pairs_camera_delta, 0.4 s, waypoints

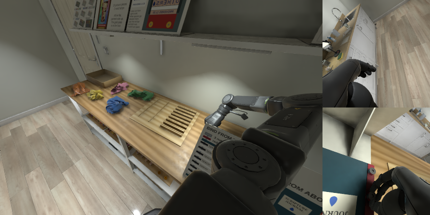R 316 158 690, 0 78 63, -88 30 -37, 6, tips 14 37 124, 24 63 126, 6 53 123, -10 43 56, -22 41 51. L -474 301 63, 0 78 62, 96 18 -22, 96, tips 15 12 123, 21 -106 124, 4 -106 125, -13 -107 122, -28 -104 102. Base. Head -43 39. Camera 618, 0 -78 -62

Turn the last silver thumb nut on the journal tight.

R: position x=+0 y=+0 z=+0 rotation rx=+0.0 ry=+3.0 rz=+2.6 grip=-6 thumb thumb_x=+9 thumb_y=+25 thumb_z=-11 index index_x=-3 index_y=-18 index_z=-7 middle middle_x=+0 middle_y=-3 middle_z=-1 ring ring_x=+0 ring_y=+0 ring_z=+0 little little_x=+1 little_y=+0 little_z=+0 | L: position x=-1 y=+0 z=+0 rotation rx=+0.0 ry=+0.3 rz=+0.2 | base forward=+0 left=+0 turn_left=+0.0 | head pan=+0.1 tilt=+0.0
